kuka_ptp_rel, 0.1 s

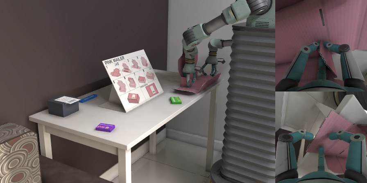R joints 32 33 -35 65 85 -96 -57, 493 -310 768, -2 21 -98, -11 97 21, 45, tips 0 -30 132, 26 15 133, -26 15 133. L joints 60 10 -99 69 87 -80 20, 482 32 777, 2 0 -100, -36 93 -1, 1, tips 0 15 145, 5 2 146, -5 2 146. Torso joints 494. Base. Camera -510 1855 1373, 59 -75 -30, -79 -61 0

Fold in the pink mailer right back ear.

R: PTP_REL {A1 -0.07, A2 -0.07, A3 -0.16, A4 0.55, A5 -0.03, A6 -0.18, A7 0.65}
R: GRIP(44.1)
L: GRIP(10.1)
